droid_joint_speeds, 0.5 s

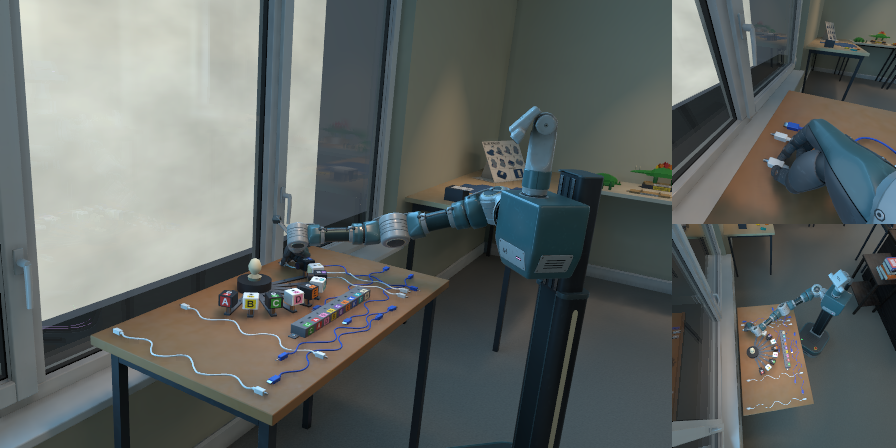R joints 62 31 -40 32 -2 -89 139, 649 -557 14, 35 -42 -84, -71 -71 6, 0, tips 18 35 124, 16 56 125, 6 44 64, -10 41 56, -22 41 51. Torso joints 626. Base. Camera 1023 1411 714, -26 -93 -26, -97 25 7

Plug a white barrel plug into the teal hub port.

[-0.26, 0.49, 0.04, 1.11, 0.29, -0.25, -0.41, 1.00, -0.002, -0.020, 0.009, -0.004, 0.018, 0.009, 0.000, 0.002, 0.000, 0.000, 0.004, -0.002, -0.001, 0.002, -0.002, -0.001, 0.000, 0.000, 0.000]
